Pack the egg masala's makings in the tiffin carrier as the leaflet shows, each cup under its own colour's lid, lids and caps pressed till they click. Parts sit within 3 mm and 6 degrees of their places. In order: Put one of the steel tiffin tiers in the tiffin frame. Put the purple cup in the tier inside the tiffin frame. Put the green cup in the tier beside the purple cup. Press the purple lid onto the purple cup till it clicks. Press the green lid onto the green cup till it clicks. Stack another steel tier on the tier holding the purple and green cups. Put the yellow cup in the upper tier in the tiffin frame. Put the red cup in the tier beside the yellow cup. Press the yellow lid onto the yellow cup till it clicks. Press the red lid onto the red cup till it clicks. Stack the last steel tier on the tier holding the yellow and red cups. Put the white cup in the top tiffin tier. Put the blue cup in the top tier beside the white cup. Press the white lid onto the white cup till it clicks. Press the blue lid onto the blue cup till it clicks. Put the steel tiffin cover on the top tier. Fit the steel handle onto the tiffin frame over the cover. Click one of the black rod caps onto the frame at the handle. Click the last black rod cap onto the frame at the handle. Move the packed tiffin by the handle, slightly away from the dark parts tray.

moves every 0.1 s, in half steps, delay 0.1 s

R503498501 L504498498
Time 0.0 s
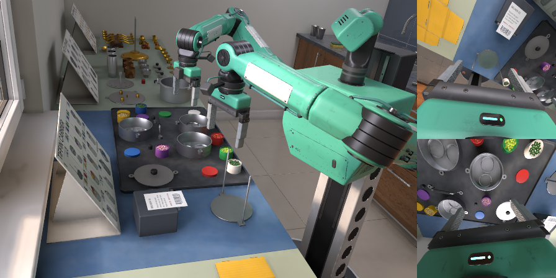C527 R495629576500600500559500419110e539568657 L524612473500600500441500581110e589571408

R503494501 L502496499
R504488498e496490500 L503488501e498492501
R504478498e495480498 L503476501e498480501
R504466500e496468500 L504466500e498468501
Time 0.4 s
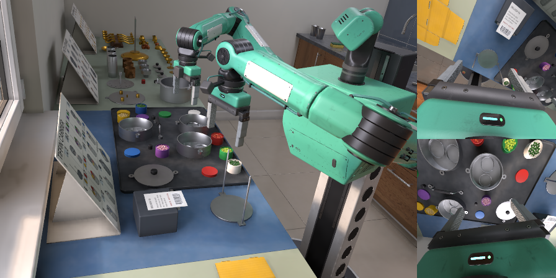C527 R495627575500600500559500419110e539567657 L524610473500600500441501581110e589570408

R504458500e497462499 L504460498e498462501
R502448499e497458499 L504450498e499456503
R502446499e497460497 L502446499e499456503
R503452501e497462499 L503452501e497460503
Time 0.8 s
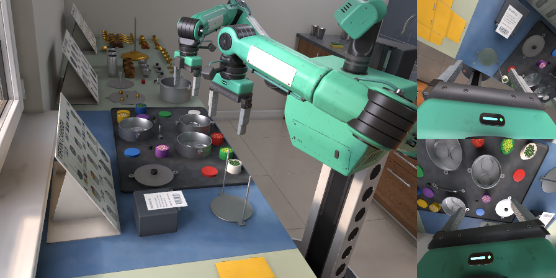C527 R495618575500600500559500419110e539559657 L524601472500600500441500581110e589562408

R503458501e497462499 L504458500e498462501
R502460499e496462500 L504462500e498462501
R504458498e495462498 L504458498e498460501
R504456498e496460500 L504456498e498460501
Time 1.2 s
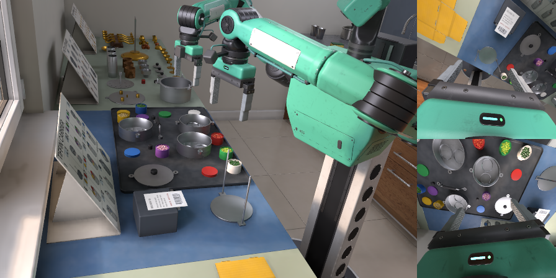C527 R495609576500600500559500419110e539551657 L524592473500600499441501581110e589553408

R504454500e497458499 L502454499e498458501
R504456500e497458499 L503458501e496460502
R503456501e496460500 L504456500e498460501
R502454499e495458498 L504454500e498458501
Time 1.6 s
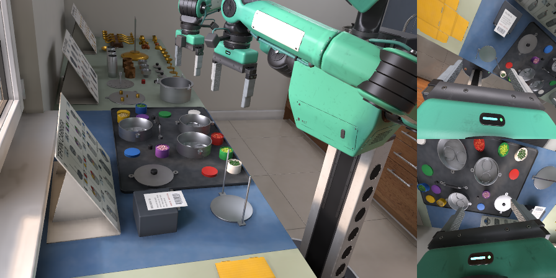C527 R495600576500600500559500419110e539541657 L524583473500600500441501581110e589544408

R504454498e495458498 L504454498e498458501
R504456498e497458499 L504456498e498458501
R503456501e497460499 L504456498e498458501
R503458501e496460500 L503458501e496460502
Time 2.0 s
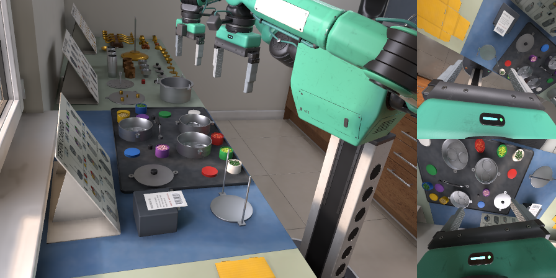C527 R495590575500600500559500419110e539532657 L524574473500600499441501581110e589535408

R504456500e496458500 L503456501e496460502
R504456498e495458498 L504456500e498458501
R504456498e495458498 L504456498e498458501
R504456498e496458500 L504456498e498458501
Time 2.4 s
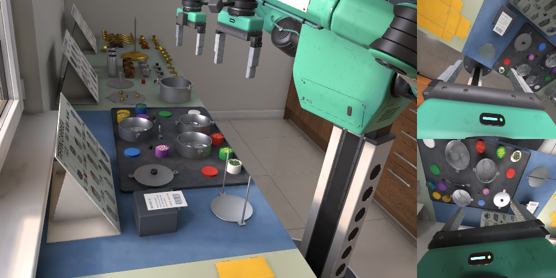C527 R495582576500600500559500419110e539523657 L524565473500600499441501581110e589526408

R504460500e496458500 L504460498e498460501
R503468501e496464500 L504470500e497466499
R503478501e496478500 L503482501e496480500
L502490499
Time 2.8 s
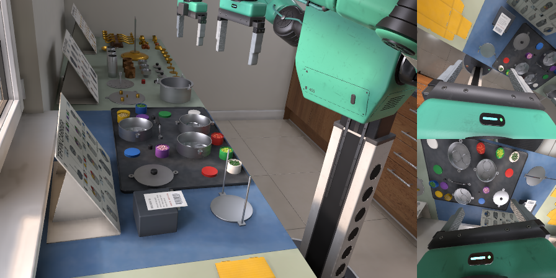C527 R495574576500600500559500419110e539514657 L524557473500600499441501581110e589517408

hold
hold
hold
hold
L504498500 B497497500
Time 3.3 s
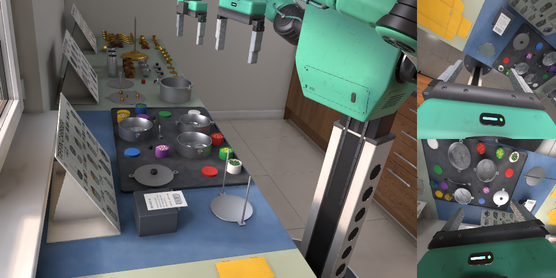C527 R494574576500600500559500419110e538513657 L524557473500600500441501581110e589516408

B490487500
B481474500
B473464500
B470461500
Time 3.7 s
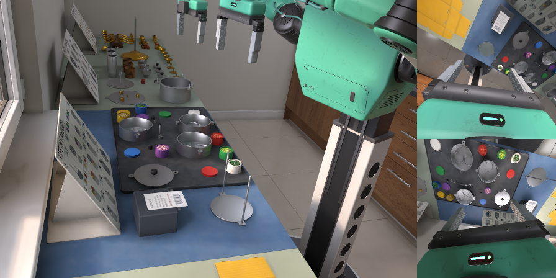C527 R495573580500600501559501419110e539513664 L524557477500600500441500581110e589516414

B473464500
R502498495 B480473500
B490487500
hold
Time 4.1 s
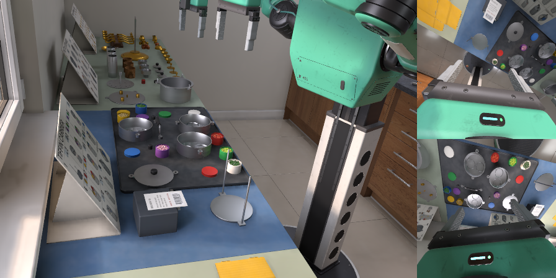C527 R495574603500600499559499419110e539513682 L524556500500600499441501581110e589516433

hold
hold
hold
hold
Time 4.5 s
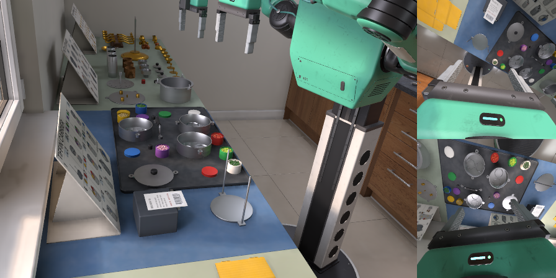C527 R495574600500600501559501419110e538513682 L524557497500600500441500581110e590516433

hold
hold
hold
hold
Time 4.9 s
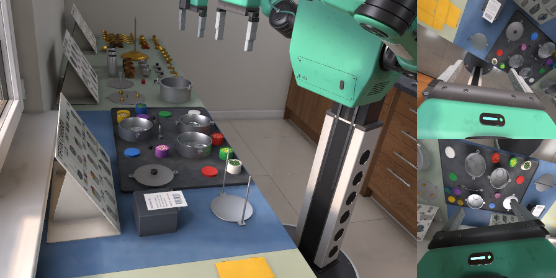C527 R495574602500600500559500419110e539513683 L524557499500600499441501581110e590516434

hold
L512498488
L522498469
L537498443
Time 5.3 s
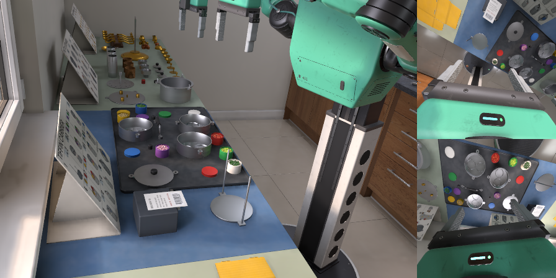C527 R495574602500600500559500419110e539513683 L525557498500600499441501581110e590516433

L549498425
L555498414
L558498411e575514442
L559498408500500500500e581514446
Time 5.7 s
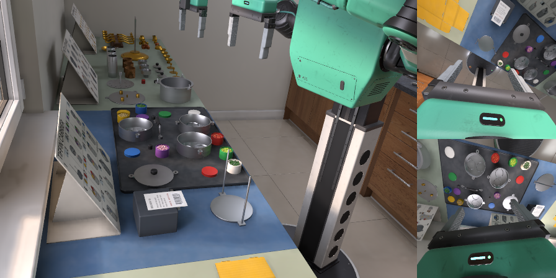C527 R495574601500600500559500419110e539513683 L533557483500600500441500581110e602519422

L559498408e583516450
L559498408e582516457
L559498408500500500500
L561498407
